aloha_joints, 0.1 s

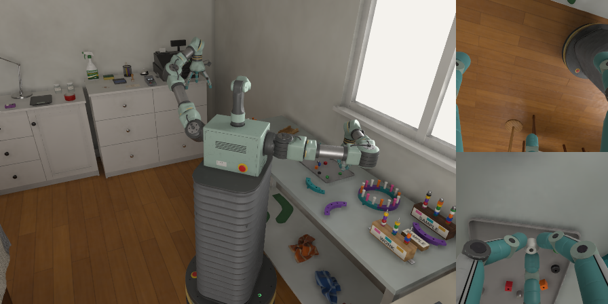R joints 95 88 -94 108 -126 110 52, 361 -512 90, 1 -1 -100, -39 92 -1, 15, tips 0 -15 147, 13 7 147, -14 8 147. L joints 141 42 -128 61 -111 138 -131, 498 415 398, 0 0 -100, 0 -100 0, 142, tips 0 82 147, 71 -41 147, -71 -41 147. Torso joints 319. Base. Camera -1323 -428 1044, 82 29 -49, 34 -94 2
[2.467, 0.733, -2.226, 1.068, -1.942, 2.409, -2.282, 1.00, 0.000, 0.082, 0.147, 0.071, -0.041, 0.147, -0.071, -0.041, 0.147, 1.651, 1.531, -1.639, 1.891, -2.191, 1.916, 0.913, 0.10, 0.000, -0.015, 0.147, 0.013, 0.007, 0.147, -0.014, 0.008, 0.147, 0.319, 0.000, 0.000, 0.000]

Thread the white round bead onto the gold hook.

[2.466, 0.732, -2.226, 1.066, -1.942, 2.409, -2.282, 1.00, 0.000, 0.082, 0.147, 0.071, -0.041, 0.147, -0.071, -0.041, 0.147, 1.683, 1.641, -1.583, 1.835, -2.251, 2.059, 0.760, 0.00, 0.000, -0.012, 0.144, 0.009, 0.005, 0.145, -0.009, 0.005, 0.144, 0.319, 0.000, 0.000, 0.000]
